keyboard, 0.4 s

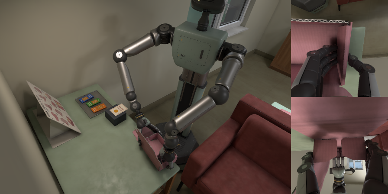R 98 1000 735, 46 57 -69, 83 1 56, 126, tips 0 -80 143, 23 73 146, 0 77 146, -23 76 146. L 189 1016 572, 1 100 1, 50 1 -87, 18, tips 0 23 145, 23 -14 146, 0 -13 146, -23 -11 147. Base. Camera 1824, 4 65 75, 100 -7 0

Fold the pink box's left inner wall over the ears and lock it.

L> s1 x18 thumb 0 -27 -11 index 0 16 -5 middle 0 16 -6 ring 0 14 -6
